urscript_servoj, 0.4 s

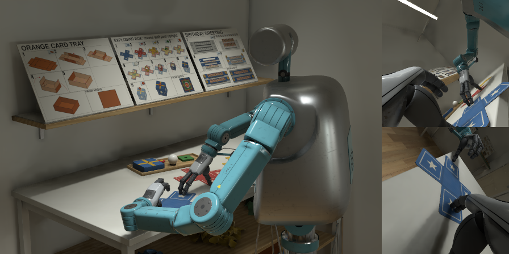R joints 54 57 -76 122 47 -47 0, 411 -161 5, 15 -10 -98, 42 91 -2, 96, tips 15 -28 114, 21 122 114, 4 122 115. L joints 32 36 -37 76 139 -71 -102, 440 114 55, 1 -82 -58, -1 58 -82, 76, tips 15 2 124, 21 -89 126, 4 -89 125. Torso joints 281. Base. Camera -190 1772 740, 30 -92 -24, -95 -31 1
servoj([0.9398, 1.0018, -1.3188, 2.1369, 0.8215, -0.8155, 0.0061]) # right
rq_move(0) # right
set_thumb([0.015, -0.028, 0.114]) # right
set_index([0.021, 0.122, 0.114]) # right
set_middle([0.004, 0.122, 0.115]) # right
servoj([0.5502, 0.6316, -0.6420, 1.3292, 2.4218, -1.2321, -1.7774]) # left
rq_move(53) # left
set_thumb([0.015, 0.002, 0.124]) # left
set_index([0.021, -0.089, 0.126]) # left
set_middle([0.004, -0.089, 0.125]) # left
set_torso([0.281])
set_base([0.000, 0.000, 0.0000])

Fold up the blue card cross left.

servoj([0.9456, 0.9864, -1.3269, 2.1228, 0.8256, -0.8418, 0.0037]) # right
set_index([0.022, 0.121, 0.114]) # right
set_middle([0.004, 0.123, 0.116]) # right
servoj([0.5464, 0.6406, -0.6278, 1.3923, 2.4826, -1.2096, -1.7569]) # left
rq_move(99) # left
set_thumb([0.015, -0.007, 0.124]) # left
set_index([0.021, -0.089, 0.125]) # left
set_middle([0.004, -0.090, 0.125]) # left
set_base([0.000, 0.000, 0.0001])
